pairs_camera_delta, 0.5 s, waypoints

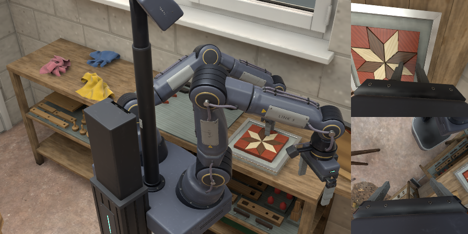R 388 193 1185, 2 80 60, -29 -57 77, 110. L 402 57 1796, 2 80 60, 58 -50 65, 33. Base. Camera 1174, -3 -80 -60

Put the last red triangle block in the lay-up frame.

R: position x=-1 y=-1 z=+0 | L: position x=+0 y=+1 z=+0 grip=+15 | base forward=+0 left=-1 turn_left=+0.0
